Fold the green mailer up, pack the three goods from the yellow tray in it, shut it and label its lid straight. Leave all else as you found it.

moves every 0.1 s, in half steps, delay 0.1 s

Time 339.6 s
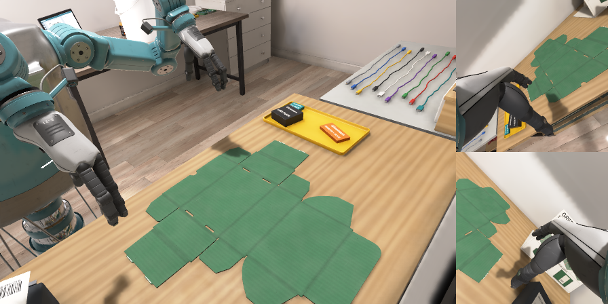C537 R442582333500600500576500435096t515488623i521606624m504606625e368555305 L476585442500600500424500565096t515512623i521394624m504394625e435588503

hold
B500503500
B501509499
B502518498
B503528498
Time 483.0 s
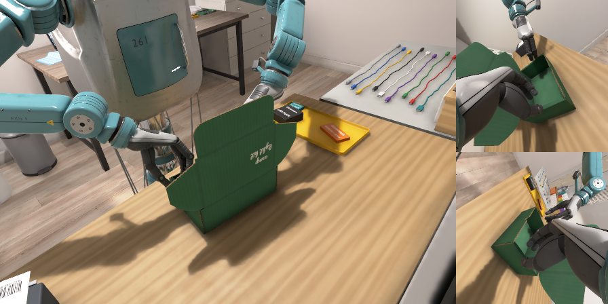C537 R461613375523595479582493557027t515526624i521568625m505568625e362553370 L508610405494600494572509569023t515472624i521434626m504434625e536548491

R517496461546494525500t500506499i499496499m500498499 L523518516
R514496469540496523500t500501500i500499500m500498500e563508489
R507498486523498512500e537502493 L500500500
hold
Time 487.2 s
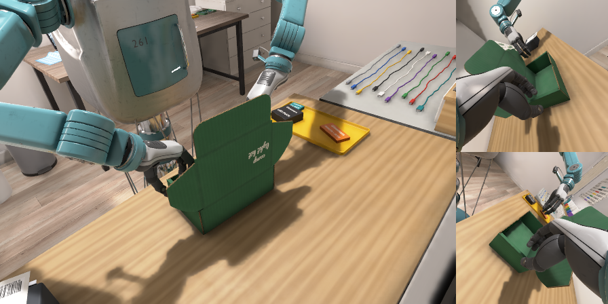C537 R462604365511599502573490567030t515524624i521569625m504569625e374552367 L513604414496599491546510588029t515474624i521432626m505428627e543536505

R454452497475522480500t500498500i500503500m500502500 L544498525500446502500t500503500i500498500m500501499
R450458496472524478500t500493500i500507500m500507500 L542502525500446502500t500503500i500498500m500499499
R456464501474522478500t500490500i500510500m500510500 L542502525502446502500i500498500
R474478500485514485500t501489500i500511500m500511500 L544502523502444502500t500503500i500497500m500498500
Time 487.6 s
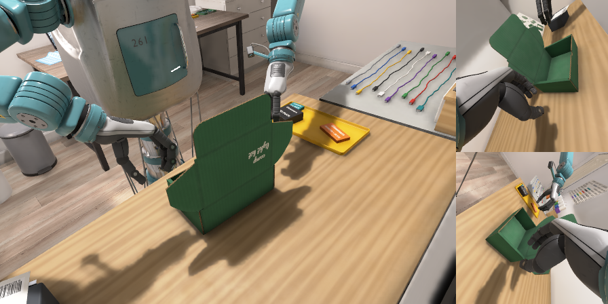C537 R452594363525595479582490556044t515517625i521577625m504577625e353542371 L522604419499599490509510599034t515477624i521429626m505429625e545533513

R490492499 L544502523500444500500m500498500
L546502523500444500500t500503500i500497500m500497500
Rt500498500 L546502523502446502500
L544502523502446502500t500503500i500497500m500497500
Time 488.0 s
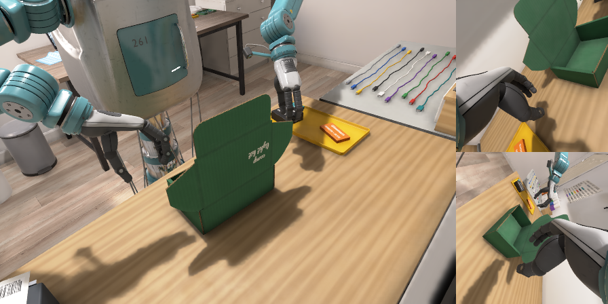C537 R451593363527594477583489554059t515510625i521584625m504584625e350541372 L532604424501600491468509594039t515480624i521426626m505426625e545539519

L543502521502446502500
L544504523502444500500t500503500i500497500m500497500e500506498
L544504523502444500500
R500500502498500500500 L544502523502446502500t500503500i500497500m500497500
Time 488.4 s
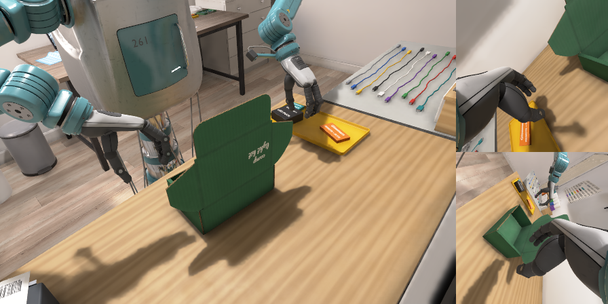C537 R451593363527594477583489554060t515509625i521584625m504584625e350541372 L542604429504600493433508574045t515483624i521423626m504423625e545541520

L544502523502446502500i500498500
R500502500500500500500 L544502523502446502500t500503500i500497500m500497500
L544504523502446502500e497502482
L544504523502446502500t501503500i500497500m500497500
